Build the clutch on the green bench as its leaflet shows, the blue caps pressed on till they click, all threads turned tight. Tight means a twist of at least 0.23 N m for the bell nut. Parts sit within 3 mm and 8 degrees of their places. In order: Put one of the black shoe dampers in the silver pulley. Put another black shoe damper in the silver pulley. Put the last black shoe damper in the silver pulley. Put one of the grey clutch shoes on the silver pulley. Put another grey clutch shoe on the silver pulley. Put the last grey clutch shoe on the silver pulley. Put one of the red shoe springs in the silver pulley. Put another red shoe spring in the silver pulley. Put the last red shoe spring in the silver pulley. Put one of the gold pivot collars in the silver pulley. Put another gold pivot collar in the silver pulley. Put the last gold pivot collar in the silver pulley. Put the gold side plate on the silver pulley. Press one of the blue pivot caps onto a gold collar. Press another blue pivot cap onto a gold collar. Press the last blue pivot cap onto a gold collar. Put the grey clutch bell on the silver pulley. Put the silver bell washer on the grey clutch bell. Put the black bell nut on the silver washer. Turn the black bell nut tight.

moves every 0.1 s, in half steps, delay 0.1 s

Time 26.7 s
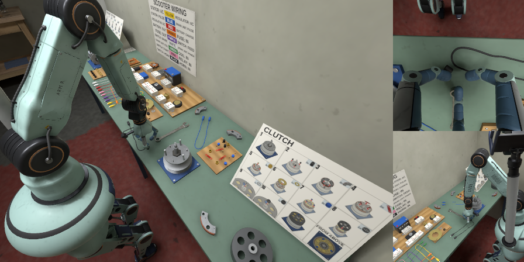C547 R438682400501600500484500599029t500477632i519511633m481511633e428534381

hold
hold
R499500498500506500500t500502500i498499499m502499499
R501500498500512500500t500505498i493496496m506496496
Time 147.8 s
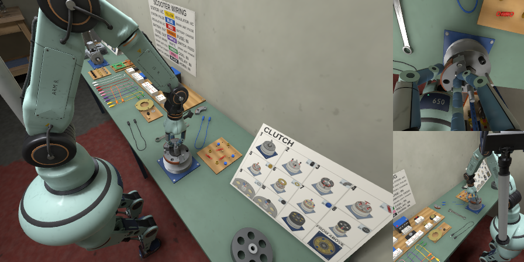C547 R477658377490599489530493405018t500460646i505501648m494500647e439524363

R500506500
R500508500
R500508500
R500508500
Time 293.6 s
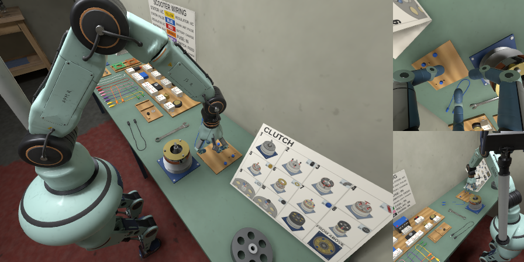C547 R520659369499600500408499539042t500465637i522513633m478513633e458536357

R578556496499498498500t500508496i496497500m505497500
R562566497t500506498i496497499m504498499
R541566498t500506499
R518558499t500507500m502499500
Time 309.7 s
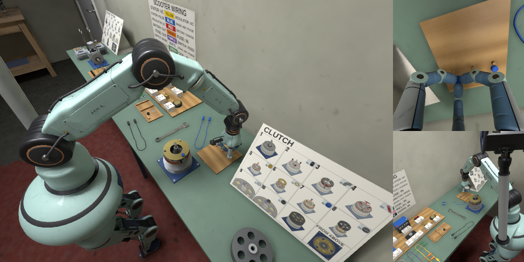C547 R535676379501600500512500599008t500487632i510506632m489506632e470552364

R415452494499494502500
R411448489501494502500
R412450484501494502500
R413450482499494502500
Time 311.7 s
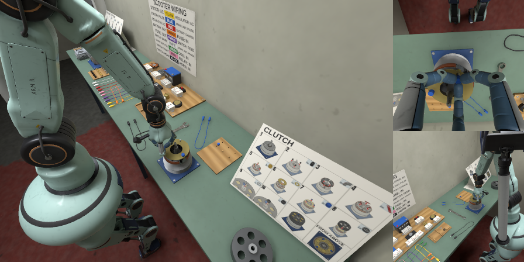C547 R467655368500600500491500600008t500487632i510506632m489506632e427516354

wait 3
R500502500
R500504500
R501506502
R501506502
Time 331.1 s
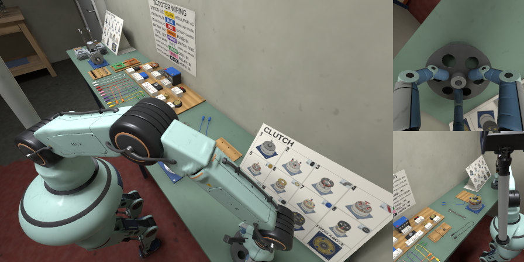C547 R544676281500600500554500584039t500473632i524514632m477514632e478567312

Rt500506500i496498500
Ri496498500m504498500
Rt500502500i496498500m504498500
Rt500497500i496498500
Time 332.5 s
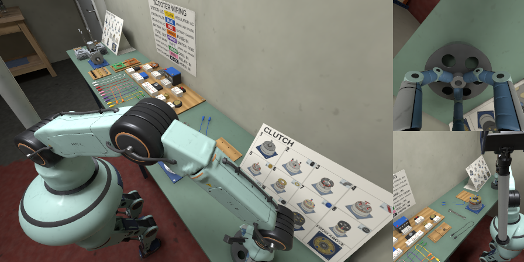C547 R544677281500600500554500584022t500481631i516509632m483509632e478567312

R497472503t500511493i484491487m517491487
R492456509500502500500t500512492i482490486m519490485
R483450522t500514491i480489484m521489483
R472454539500504500500
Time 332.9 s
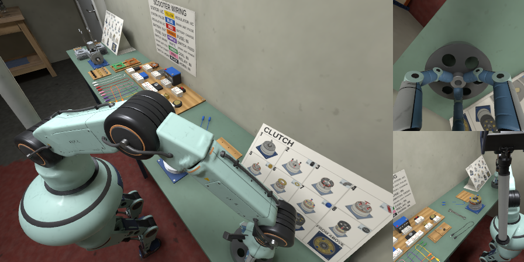C547 R543669283500600500554500584022t500481632i515509632m483509632e475560314

R458462556
R447462570500504500500
R443462575500506500500
R441462576501506502500
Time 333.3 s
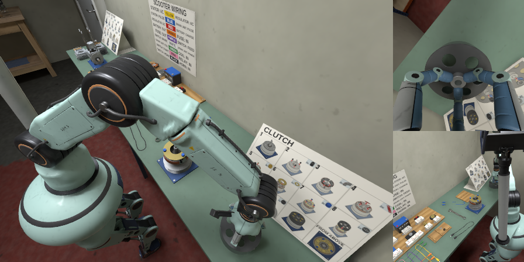C547 R532662297501600500558500582021t500481632i515509632m483509632e468545323

R441462578502506501500
R441462578
R441462578501504502500
R441462578501506502500
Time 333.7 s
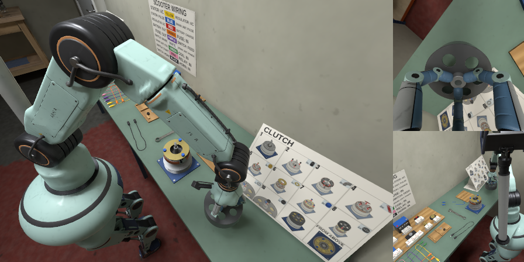C547 R520654314501600500560500580021t500481632i515509632m483509632e458533333

R442462580501506502500
R442462580501506502500
R443462577
R443462575500504500500
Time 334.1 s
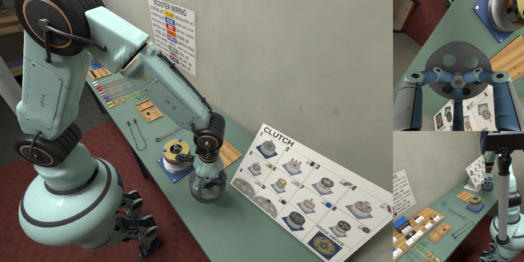C547 R507647332500600500564500577021t500481632i515509632m483509632e445523341

R441462578500506500500
R443464577502506501500
R441462578502506501500
R441462578
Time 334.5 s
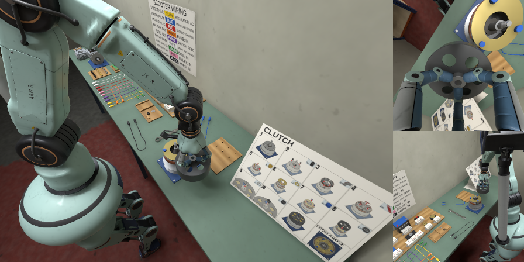C547 R494640349501600500567499574021t500481632i515509632m483509632e431517347

R443464577501504502500
R447468574501506502500
R454482564501506502500
R463504551502504501500
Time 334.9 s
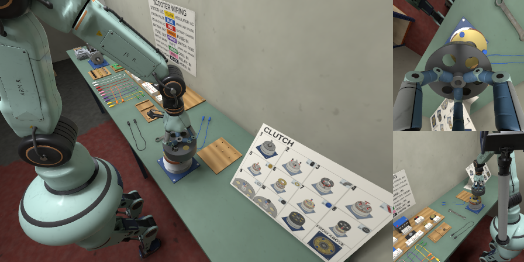C547 R483634365501600499570500571021t500481632i515509632m483509632e419513349

R475524536502504501500i480490484m522490482
R486538523501504502500
R493538512
R497528505502502499500
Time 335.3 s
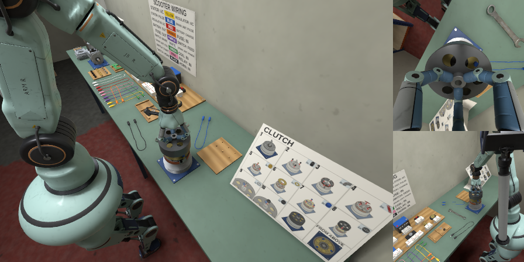C547 R479642370500600500572500570021t500481632i515509632m483509632e423515352

R500512500
hold
hold
R500496500
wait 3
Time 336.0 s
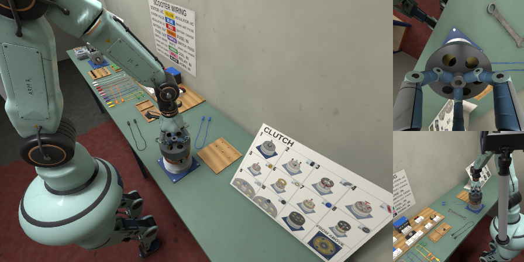C547 R479644371501600501572499569021t500481632i515509632m483509632e425515352

R500498500498500501500
R500502500
R501502502498498501500
R501502502
R500504500
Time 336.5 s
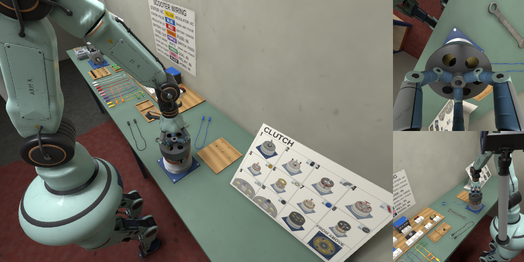C547 R479645371500600499571501570021t500481632i515509632m483509632e426516353

R500506500
R500506500
R500506500
R500506500
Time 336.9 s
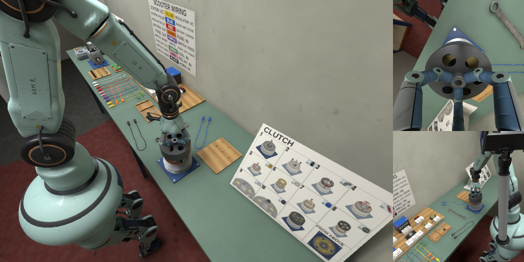C547 R479648371500600499571501570021t500481632i515509632m483509632e428517354

R498506499
R498506499i480490484m522491482
R500506500
R500506500
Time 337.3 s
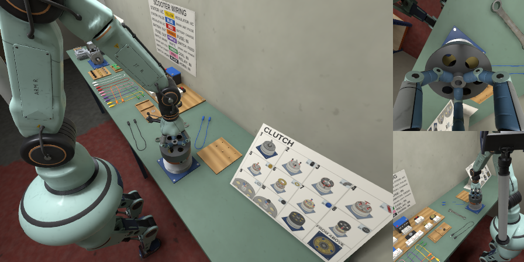C547 R479650371500600499571500570021t500481632i515509632m483509632e430517355

R500506500
R500506500
R500506500
R500506500
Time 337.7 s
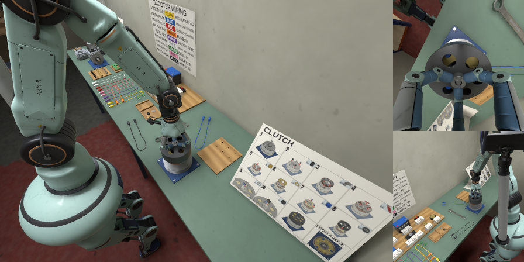C547 R479652371500600499571501570021t500481632i515509632m483510632e432518355

R500506500
R498506499
R498506499
R500502500
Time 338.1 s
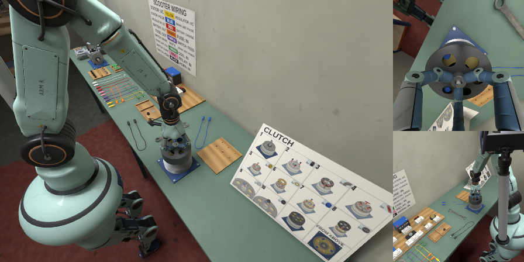C547 R479654371500600499571501570021t500481632i515509632m483510632e433519356

R500496500
hold
hold
hold
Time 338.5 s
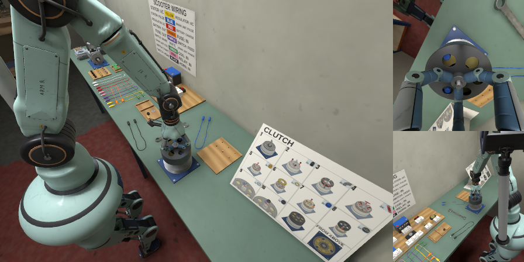C547 R479654371500600499571500570021t500481632i515509632m483510632e433519356

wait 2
R500500500t500510493i483492488m519492486
Rt500504497i493497496m508497495
Rt500499500i501500500m499500500
Rt500497500i502501500m497502500
Rt500497500i503502500
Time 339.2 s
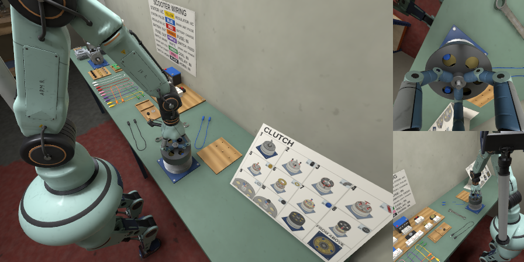C547 R479654371500600499571500570025t500479632i517510633m482510633e433519356

Ri502501500
hold
Ri501501500
Rt500499501
Ri501500500
R500498500i501500500
R500492500
R500484500
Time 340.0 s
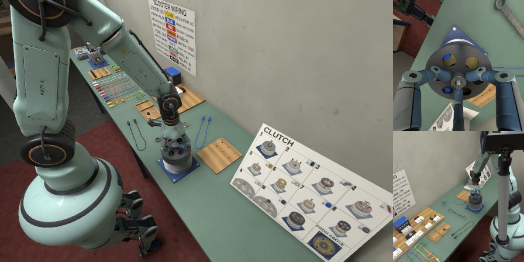C547 R479654371500600499571500570030t500477633i520511633m480511632e433519356

R497470505500502500500
R495460510500506500500
R488466522500508500500
R482480537500510500500
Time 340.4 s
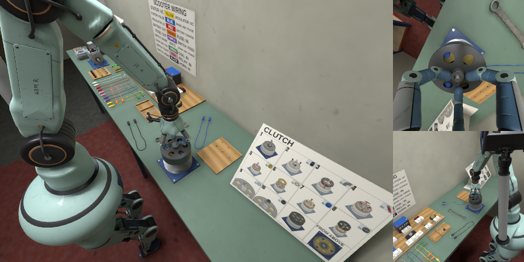C547 R478647372501600499574500568030t500477633i520512633m480511632e426516354

R475500555501510502500
R470518569501510502500
R463528580500512500500
R460530585502512499500
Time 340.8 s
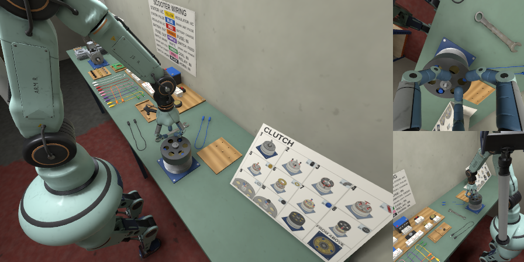C547 R472649385500600499579501562030t500477633i520512633m480511632e427517360

R459530587502512499500
R459532587502512499500
R457534590502512501500
R459532589502512501500
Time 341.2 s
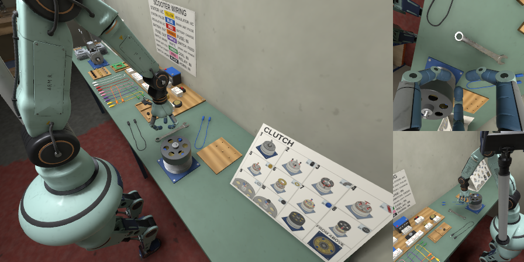C547 R463655404501600499584500554030t500477633i520512633m480511632e429522371

R459532587502512501500
R457532588502512501500
R459532587502512499500
R459532587500512500500
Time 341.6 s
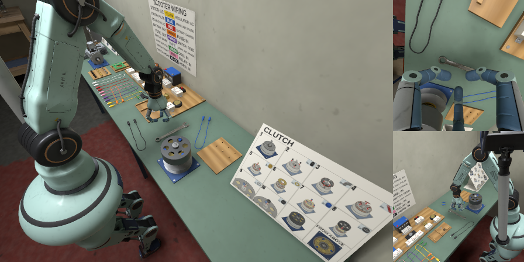C547 R454662424500600499589500546030t500477633i520512633m480511632e428528384

R459532587501512502500
R459532587502512501500
R459532587502512499500
R459530587502512499500
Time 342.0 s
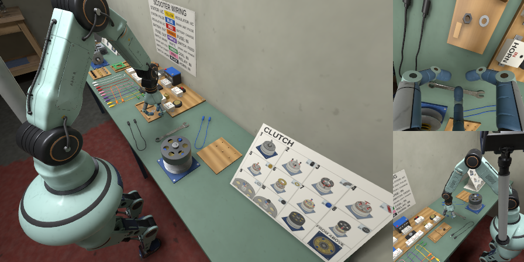C547 R445669443500600499593500537030t500477633i520512633m480511632e426537398

R462530582502512501500
R465528573502510501500
R473522558502508499500
R479520544502506499500
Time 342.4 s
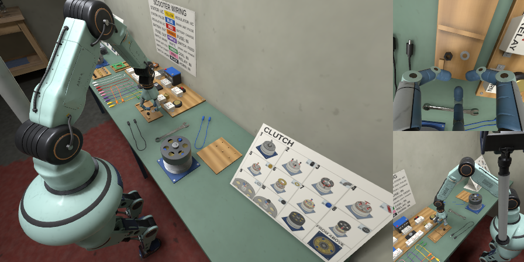C547 R437676460500600499596500530030t500477633i520512633m480511632e422547408

R488518524
R496518507502502501500
R501510502
hold
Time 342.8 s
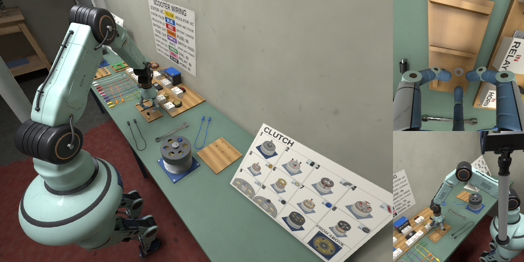C547 R435680465500600500596500527030t500477633i520512633m480511632e422550411

hold
hold
hold
R500508500
R500514500499502498500
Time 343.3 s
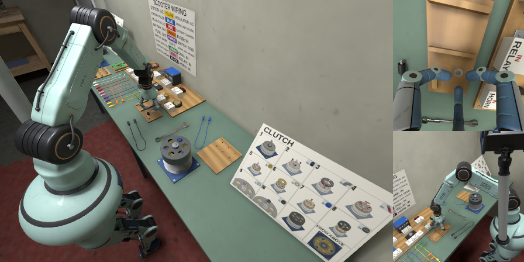C547 R435680465500600500596500527030t500477633i520512633m480511632e422550411

R502520501
R502524501
R500522500
R500516500
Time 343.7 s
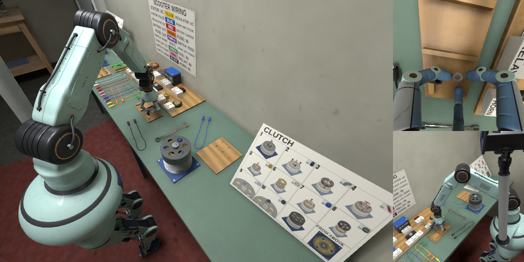C547 R435685465500600500597500526030t500477633i520512633m480511632e423554413

R500508500
hold
hold
Rt500505500i496497500m504497500
hold
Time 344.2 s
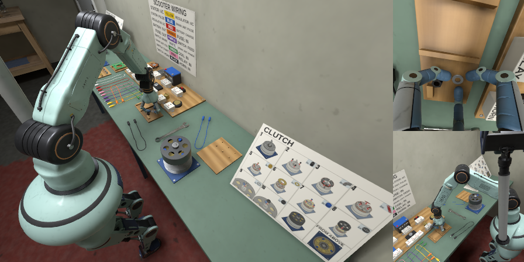C547 R435686465501600500596499526029t500477633i519511632m481511632e423554413

R500502500t500505500
Rt500504500i496498500m504498500
Ri496498500m504498500
Rt500503500i496498500m504498500
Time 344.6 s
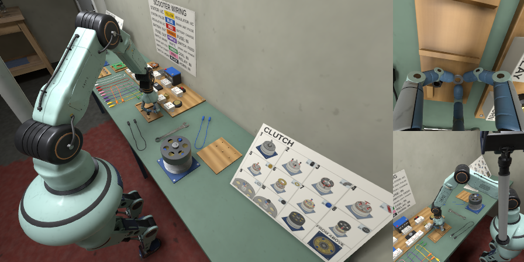C547 R435686465501600500596499526018t500483632i515508633m486508633e423554413

Rt500504500i496498500m504498500
Rt500499500i499500500m501500500
Rt500501499i497498498m503498498
Rt500502497i495497496m505497496
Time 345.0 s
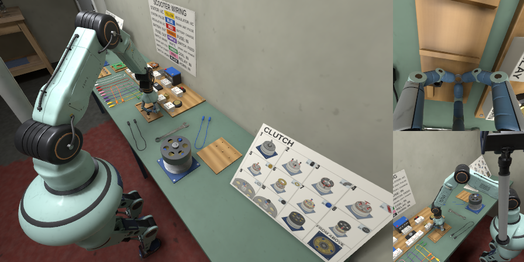C547 R435686465501600500596499526015t500484633i513508633m487507633e423554413

R500502500t500503498
hold
Ri496498497
hold
hold
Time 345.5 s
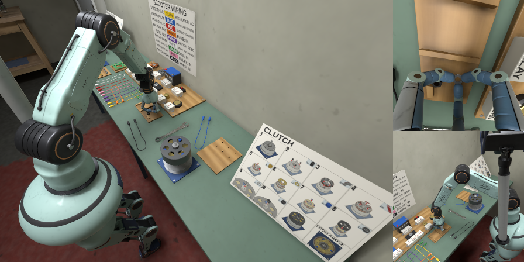C547 R435686465501600500596499526015t500483632i513507632m487507632e423554413

R500492500
R499484498
R504480491
R509478481
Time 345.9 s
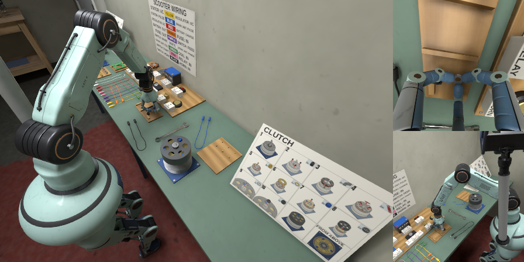C547 R436683464501600500596499526015t500483632i513507632m487507632e423552412

R517476466
R525476449
R533472434
R538468422
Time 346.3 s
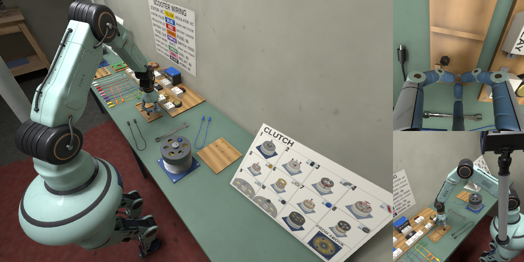C547 R441677453501600501596499526015t500483632i513507632m487507632e425544404

R538468418498500501500
R540466415
R541466413
R541466413
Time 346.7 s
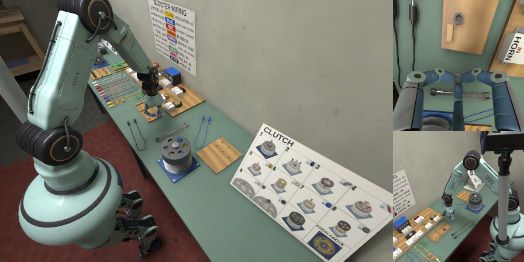C547 R449670435500600500596500526015t500483632i513507632m487507632e429534392

R542466415
R540466417
R540466415
R541464413
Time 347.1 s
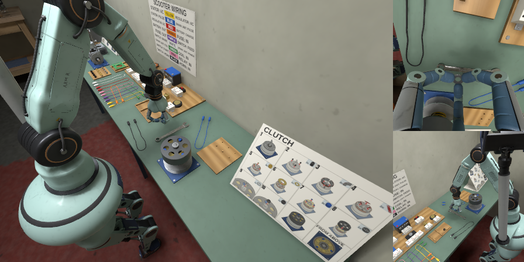C547 R458662416500600500596500526015t500483632i513507632m487507632e430526378

R542464415
R541466413
R540466415
R540466417
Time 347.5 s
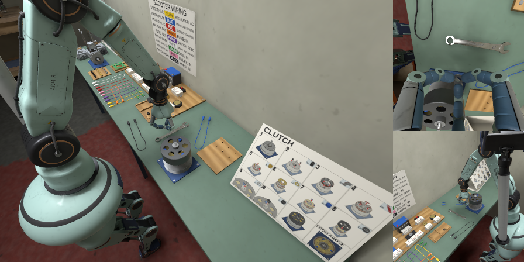C547 R467654397500600500596500526015t500483632i513507632m487507632e429520365

R540466415498502501500
R540466417
R537470427
R532474439
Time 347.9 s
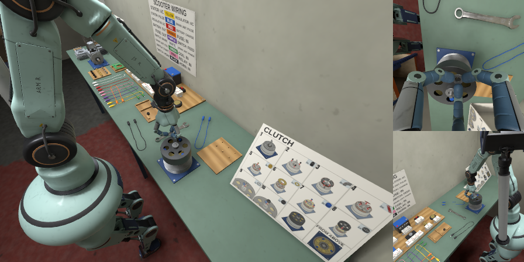C547 R475647379500600501597500526015t500483632i513507632m487507632e426516356

R524484453
R518492468
R509504483
R505510494
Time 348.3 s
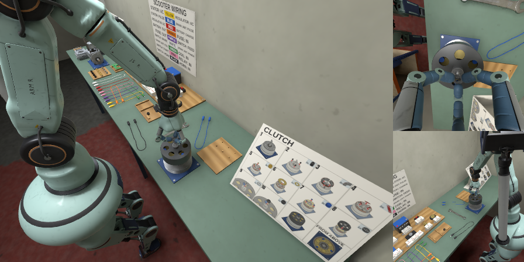C547 R479645371500600500597500525015t500483632i513507632m487507632e426516353

R502508499
hold
hold
hold
hold
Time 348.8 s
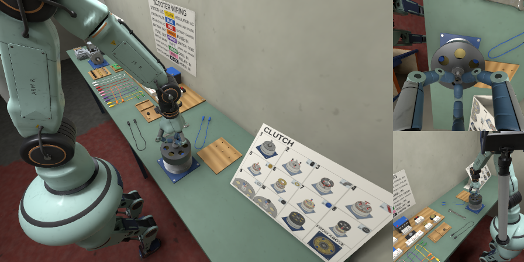C547 R479646371500600499597500525015t500483632i513507632m487507632e427516354

R500502500
R500506500
R500508500
R499508498
R499508498
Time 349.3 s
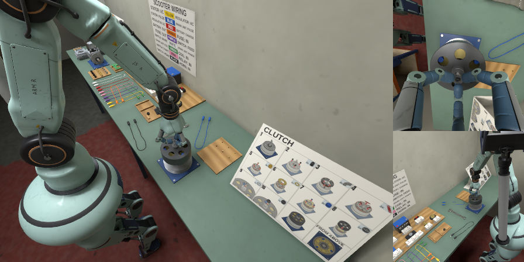C547 R479648371500600499597500526015t500483632i513507632m487507632e428517354

R500508500
R500508500
R500508500
R500510500
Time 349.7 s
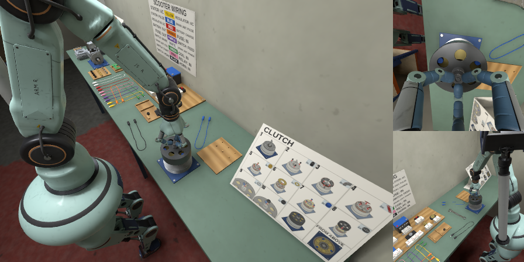C547 R479650371500600499597500525015t500483632i513507632m487507632e430517355

R500510500
R500510500
R500510500
R500508500
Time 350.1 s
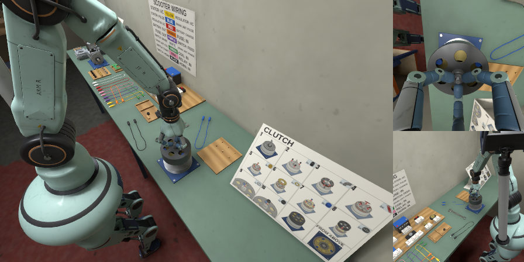C547 R479652371500600499597500525015t500483632i513507632m487507632e431518355

hold
R500500500
hold
Rt500503498i497498499m504498498
hold
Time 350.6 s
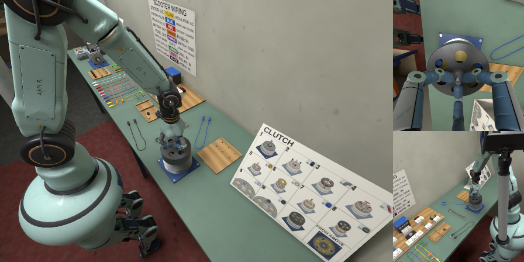C547 R479652371500600499597500525015t500484632i513507632m487507632e431518355

hold
hold
Rt500502499i498499499m502499499
Rt500501500i499500500m501500500
Rt500498500i502501500m498501500
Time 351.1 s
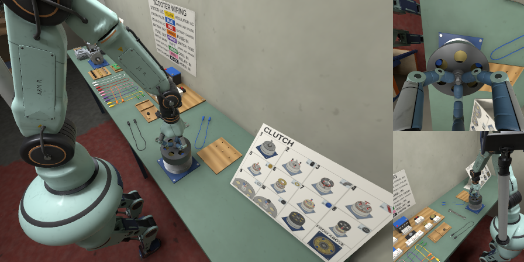C547 R479652371500600499597500525015t500484632i513507632m487507632e431518355

Rt500496500i504502500m496502500
Rt500495500i505503500m496503500
Rt500497500
Ri502501500m498501500
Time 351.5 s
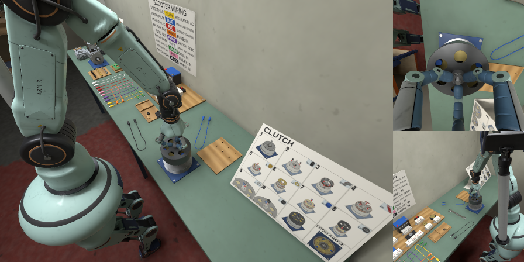C547 R479652371500600499597500525023t500479632i517509632m484509632e431518355

Ri501501500m498501500
hold
hold
R500496500
R500488500
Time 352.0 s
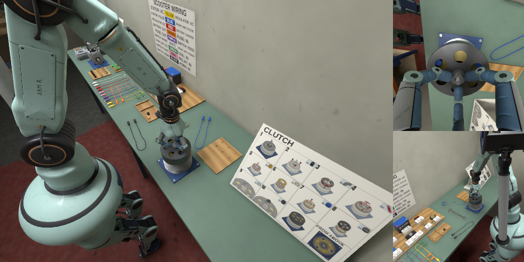C547 R479652371500600499597500525026t500479632i518511632m482511632e431518355

R499478502500494500500
R494470508500482500500
R487474520500470500500
R477492536500464500500
